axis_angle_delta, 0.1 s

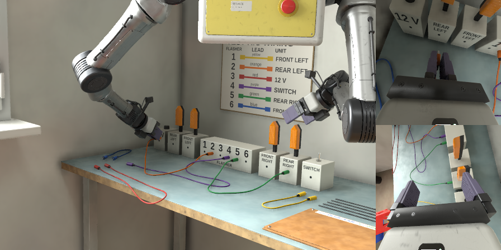R 239 -119 226, 41 68 -61, 80 -59 -12, 94. L 525 393 92, 71 -43 -56, -52 -85 0, 11. Base. Camera -1334 -39 456, 97 16 -17, 17 -99 2

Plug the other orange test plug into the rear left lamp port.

right position: 0.1 0.0 0.0
left position: 3.0 -1.4 -2.1; rotation: 0.00 0.00 -1.00 4.3; gripper: 0.0
base: 0.0 0.0 0.0
